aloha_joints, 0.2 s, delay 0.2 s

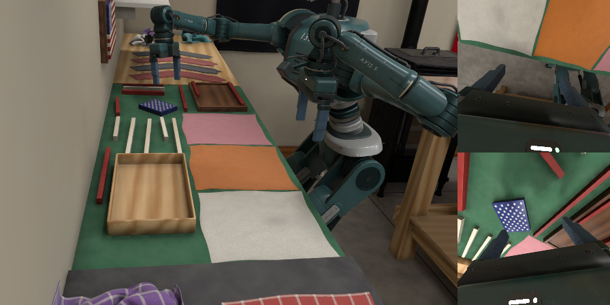R joints 82 39 -70 83 -87 101 -97, 512 -191 92, -9 18 -98, -62 -78 -8, 110. L joints 101 108 -69 132 110 -115 28, 219 420 173, 0 0 -100, 0 -100 0, 110. Torso joints 318. Base. Camera 582 1309 535, -18 -88 -43, -98 17 8
[1.763, 1.882, -1.200, 2.302, 1.919, -2.011, 0.487, 1.00, 1.435, 0.681, -1.223, 1.456, -1.515, 1.759, -1.691, 1.00, 0.318, 0.000, 0.000, 0.000]

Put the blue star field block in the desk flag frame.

[1.763, 1.883, -1.200, 2.301, 1.919, -2.011, 0.487, 1.00, 1.560, 0.499, -1.377, 1.367, -1.571, 1.744, -1.525, 1.00, 0.318, 0.000, 0.000, 0.000]
